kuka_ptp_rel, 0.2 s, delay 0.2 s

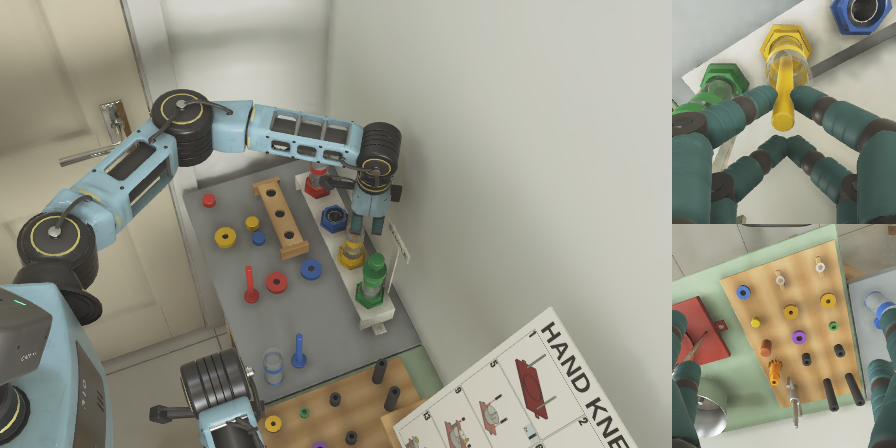R joints 92 13 -82 119 96 -97 17, 284 29 282, 0 0 -100, 0 100 0, 112, tips 19 -66 131, 19 66 131, -19 66 131, -19 -66 131. L joints 81 61 -83 75 -94 87 91, 530 422 189, 0 0 -100, 21 98 0, 6, tips 19 11 130, 19 -11 131, -19 -3 131, -19 8 131. Torso joints 742. Base. Camera 359 -248 1308, 9 51 -85, 100 -8 5

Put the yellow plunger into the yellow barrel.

R: PTP_REL {A1 -0.01, A2 -0.01, A3 -0.01, A4 -0.06, A5 0.00, A6 0.00, A7 -0.05}
L: PTP_REL {A1 -0.34, A2 -0.26, A3 -0.08, A4 -0.40, A5 -0.07, A6 -0.42, A7 -0.12}
L: GRIP(0.0)
